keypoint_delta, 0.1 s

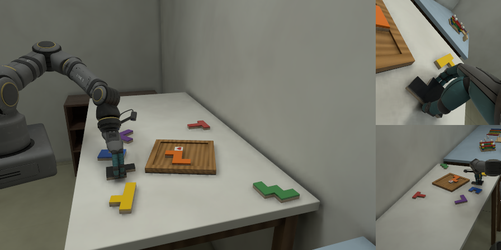R -198 390 679, 0 100 0, 31 0 -95, 52, tips 13 7 105, 17 71 105, 3 71 105. Base. Camera 1188, 0 35 94, 100 0 0

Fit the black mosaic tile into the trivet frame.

R500497499505500486495500516t501516499i500491499m500493499 B500500500
